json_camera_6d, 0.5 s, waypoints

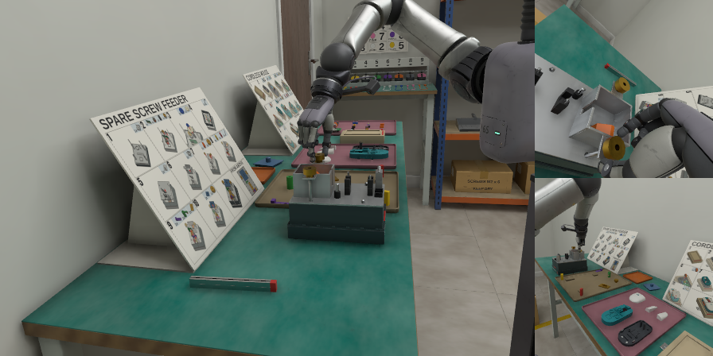R 104 -49 886, 7 95 31, -64 28 -72, 19, tips 12 17 104, 12 62 106, 6 36 62, -8 34 55. Base. Camera 369, -6 -95 -30
{"arm": {"position": [0.104, -0.049, 0.886], "rotation": [0.764, 0.149, -0.627, -0.641, 0.278, -0.715], "gripper": 0.019, "thumb": [0.012, 0.017, 0.104], "index": [0.012, 0.062, 0.106], "middle": [0.006, 0.036, 0.062], "ring": [-0.008, 0.034, 0.055]}, "base": [0.000, 0.000, 0.000]}

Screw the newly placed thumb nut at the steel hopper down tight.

{"arm": {"position": [0.103, -0.049, 0.887], "rotation": [0.963, 0.019, -0.271, -0.263, 0.307, -0.915], "gripper": 0.019, "thumb": [0.012, 0.019, 0.104], "index": [0.012, 0.061, 0.106], "middle": [0.006, 0.037, 0.062], "ring": [-0.008, 0.034, 0.055]}, "base": [-0.001, 0.001, -0.001]}
